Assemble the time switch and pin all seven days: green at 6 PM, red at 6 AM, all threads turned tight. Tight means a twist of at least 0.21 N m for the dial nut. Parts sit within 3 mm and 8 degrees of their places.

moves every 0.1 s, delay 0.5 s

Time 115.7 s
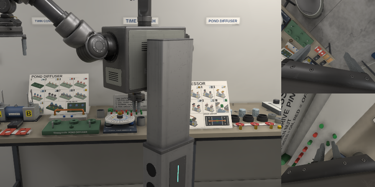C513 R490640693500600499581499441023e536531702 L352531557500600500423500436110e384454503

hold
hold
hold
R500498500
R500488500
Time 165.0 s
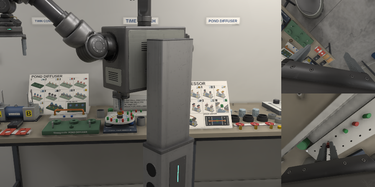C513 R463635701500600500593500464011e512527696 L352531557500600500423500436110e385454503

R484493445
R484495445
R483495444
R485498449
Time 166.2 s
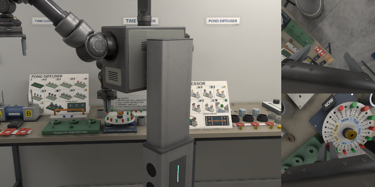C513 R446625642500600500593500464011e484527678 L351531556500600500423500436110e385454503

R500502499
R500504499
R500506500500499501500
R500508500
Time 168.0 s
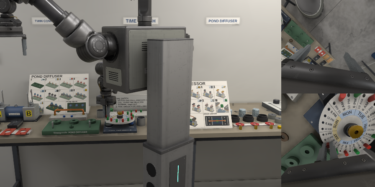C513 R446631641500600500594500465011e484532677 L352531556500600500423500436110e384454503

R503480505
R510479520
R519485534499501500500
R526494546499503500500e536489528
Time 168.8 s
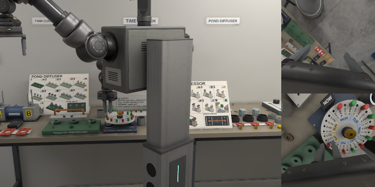C513 R448624646500600501594500465023e486527680 L351531556500600500423500436110e385454503

R529510551500504500500
R529511551500504500500e535501513
R528512550500503500500e531501510
R527514549501503500500e528504508
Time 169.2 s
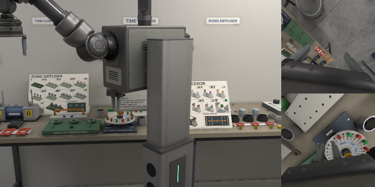C513 R460625666500600500592500460023e502524691 L352531557500600500423500436110e384454502

R525516545501504500500e523507505
R519521533500504500500
R512523521500503500500
R506522508500503500500
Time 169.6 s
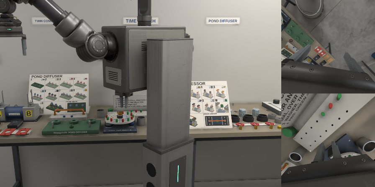C513 R472630689500600499589500455023e521525699 L352531556500600500423500436110e385454503

R501514503501502500500
R499507500
hold
hold
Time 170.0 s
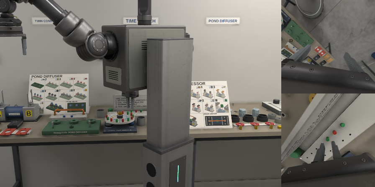C513 R480637703500600499587500451023e528528701 L352531556500600500423500436110e384453502

R500500499
hold
R500500500500500500477
R500500500
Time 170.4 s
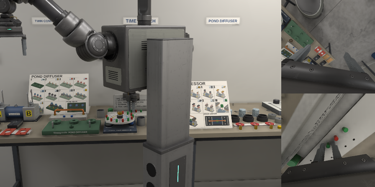C513 R481642704500600500586500449023e528533700 L351531556500600500423500436110e384453502

hold
hold
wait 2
R500494500
R500483500
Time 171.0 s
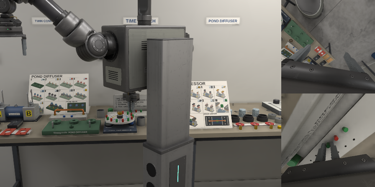C513 R481642704500600500586500449012e528533700 L352531556500600500423500436110e384453502

R496471494
R490465484500499500500
R482469471500498500500
R475476460499497500500e478485496
R471485453499496499500e468491492
R469490451500496499500e463497489
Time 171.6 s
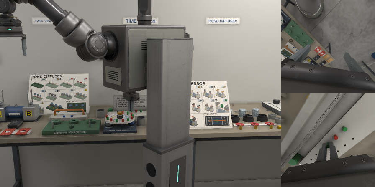C513 R481638704500600500586500449011e529529701 L351531557500600500423500436110e384453502

R470493451500496500500e462499487
R470495450500496500500
R469496450500496500500
R469498449499496500500
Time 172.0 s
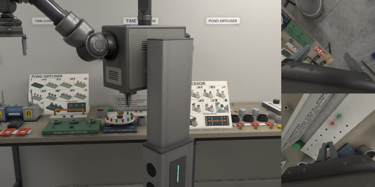C513 R474627694499600500587501451011e525524700 L352531556500600500423500436110e384454503

R471500453499495500500
R475503460500495500500
R482506471500496501500e473505481
R489509482
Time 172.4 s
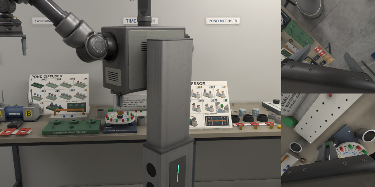C513 R460624671500600500590500457011e505523693 L352531556500600500423500436110e385454503

R495509490
R499505497500499500500
hold
hold
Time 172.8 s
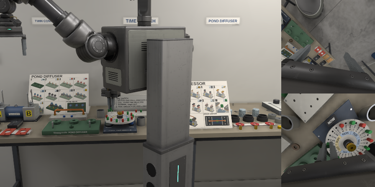C513 R450624655500600500593500462011e493525686 L351531556500600500423500436110e385454503

R500500500
hold
R500502500
R500504499
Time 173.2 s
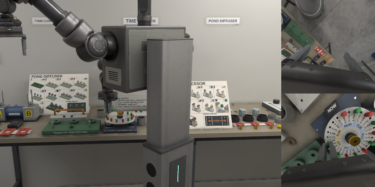C513 R447627649500600500594500465011e489527682 L352531556500600500423500436110e384454503

R501506499
R501508500
R500512500
R500515500
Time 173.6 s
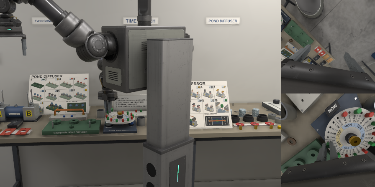C513 R447627649500600500594500465011e489527682 L352531556500600500423500436110e384454503

R500512500
hold
hold
hold
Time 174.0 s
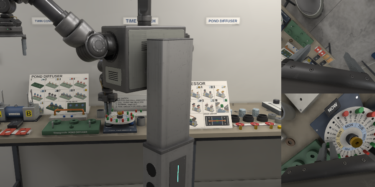C513 R447629649500600500594500465011e489529682 L352531556500600500423500436110e384454503

R500504500
R500501500499500500512
R500500500
hold
hold
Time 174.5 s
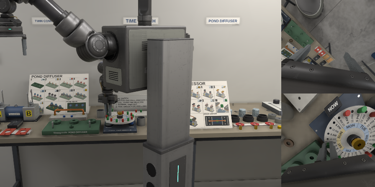C513 R447631649500600500594500465011e488531681 L352531556500600500423500436110e384454503

R501498500
R501488500
R503478504
R511475516501501500500
R522480528500502500500
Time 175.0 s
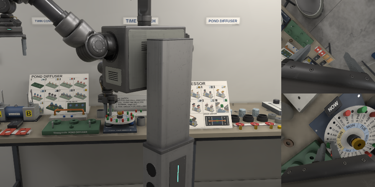C513 R447631649500600500594500465023e489531682 L351531556500600500423500436110e384454503

R530490538500503500500
R535500544500503500500e540492524
R536508546500503500500
R535511545500503500500
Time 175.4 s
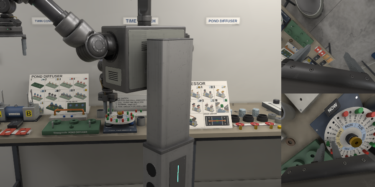C513 R448627650500600500594500465023e490528683 L351531556500600500423500436110e384454503

R534512544500504499500
R534512544500504500500
R534513545500504500500
R535514544500503500500
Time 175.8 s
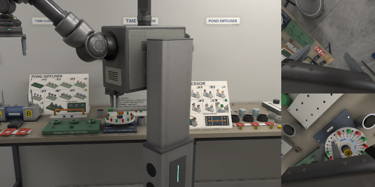C513 R458622664500600500592501462023e503523692 L352531556500600500423500436110e384454502

R533515543500503500500e531503506
R531518540500504500500
R523522530501504500500
R514525518500503500500
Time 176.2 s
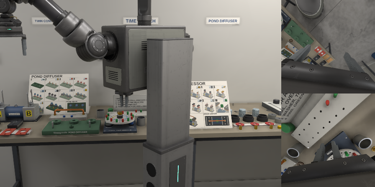C513 R472627682500600500590500457023e520524699 L351531556500600500423500436110e384453502

R506521508500502500500
R502515503501502500500
hold
hold
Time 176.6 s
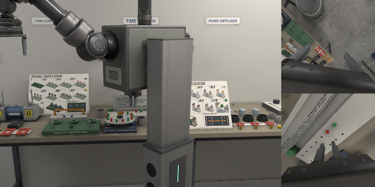C513 R485633700500600499588500453023e534526702 L352531556500600500423500436110e384453502

hold
R500500499
hold
R500501500499500500477
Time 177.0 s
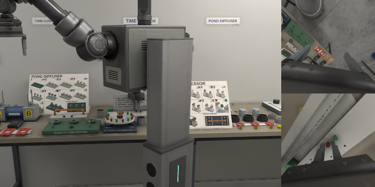C513 R489642705500600500586500450023e536532702 L352531556500600500423500436110e384453502

hold
R500500500500500500500
hold
R500493500
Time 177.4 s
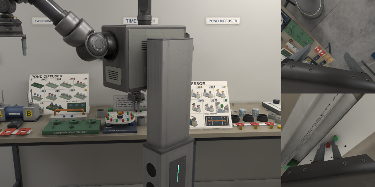C513 R489642705500600500586500449023e536532702 L352531556500600500423500436110e384453502

R500482500
R495473494
R486470482500499500500
R477473471500498500500
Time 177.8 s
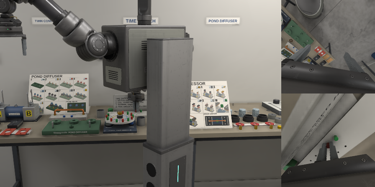C513 R489642705500600500586500449011e536532702 L352531556500600500423500436110e384453502

R472479463500497499500
R469486460500496499500e466492494
R467490459499496500500e462495492
R468493459499496500500
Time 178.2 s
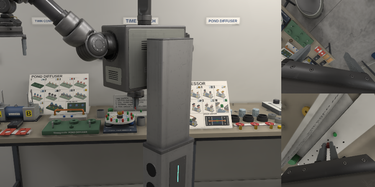C513 R487633702499600500586501450011e536527702 L352531557500600500423500436110e384453502

R468494458500496500500
R468494458500496500500
R468496459500496500500
R470498461500496500500e460501481
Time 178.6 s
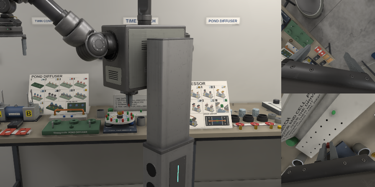C513 R477627688500600500588500453011e528524701 L352531556500600500423500436110e384453502

R473501465500496500500
R479504473499496501500
R486508482499497501500
R493508491
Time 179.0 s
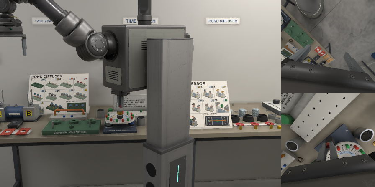C513 R464624671500600500591500458011e512524696 L352531556500600500423500436110e384453502

R498504497500499500500
hold
hold
hold
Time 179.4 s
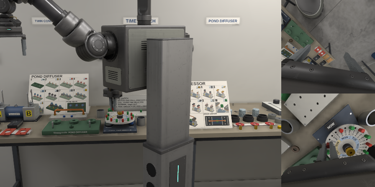C513 R453625658500600500593500464011e498525689 L351531556500600500423500436110e384453502

R500502500
R501504501
R501507501
R501508501
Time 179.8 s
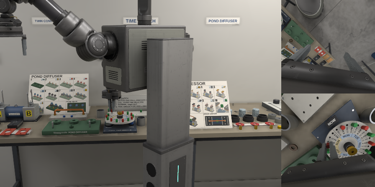C513 R452627657500600499594500465011e496527687 L352531556500600500423500436110e384453502

R500512500
R500515500
R500512500
hold
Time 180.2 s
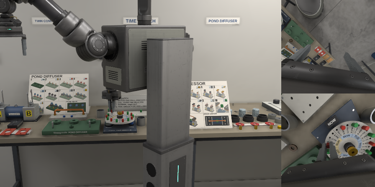C513 R452628657500600500594500465011e496528687 L352531556500600500423500436110e384453502

hold
R501503500
R501501500500500500512
hold
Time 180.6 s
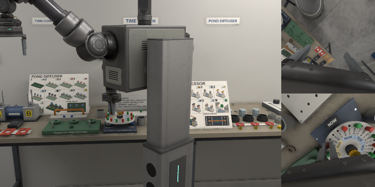C513 R452632657500600500594500465011e495531687 L352531556500600500423500436110e384453502

R500500500
hold
R500497500
R501488501
R504478504
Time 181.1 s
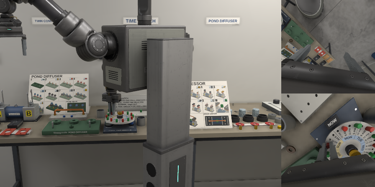C513 R452632657500600500594500465011e495531687 L352531556500600500423500436110e384453502

R513475514
R524479525e528479518
R533489535e538485521
R537498539e541492520
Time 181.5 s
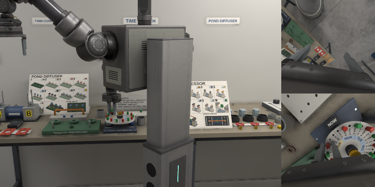C513 R452631657500600500594500465023e495531687 L352531556500600500423500436110e384453502

R539505540
R538508539
R538510539
R537510539
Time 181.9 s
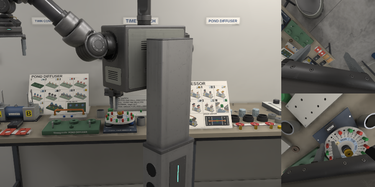C513 R457623662500600500594500465023e502524691 L351531556500600500423500436110e384453502

R537511539
R537514539e535503505
R536518538e532504503 Le500500500
R533521535
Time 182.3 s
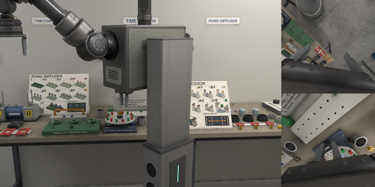C513 R472623678500600500594500465023e520522699 L352531557500600500423500436110e384453502

R524526525
R513526515
R505523505e502520498
R501516501e502518498
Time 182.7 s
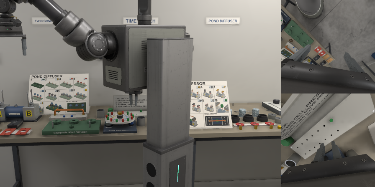C513 R487628694500600499594500465023e537524703 L352531556500600500423500436110e384453502

R500507500
R500502499
R500500499
hold
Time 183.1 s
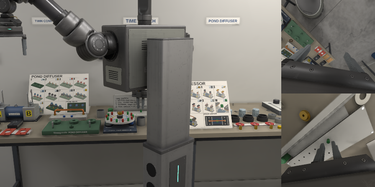C513 R497638705500600499594500465023e544529703 L352531556500600500423500436110e384453502

hold
R500500500500500500477
hold
hold
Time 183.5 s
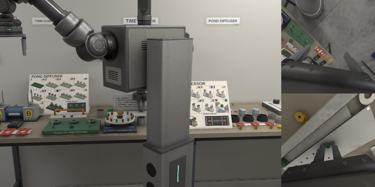C513 R498642706500600500594500465023e545533702 L351531556500600500423500436110e384453502

hold
R500493500
R500482500
R494473494500501500500
R486470483
